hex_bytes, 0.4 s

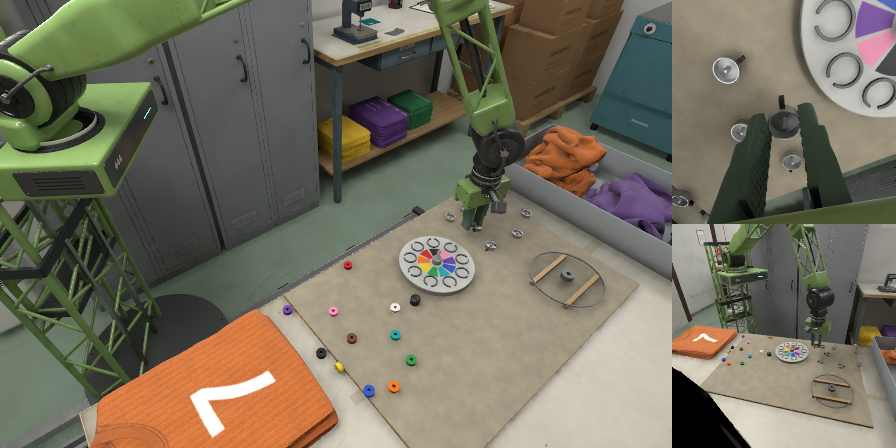R 323 673 707, 1 100 0, -92 1 -38, 23. Base. Camera 741, 0 68 73, 100 1 0

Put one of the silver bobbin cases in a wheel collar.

B3EBE58087F280679DD4F800800800
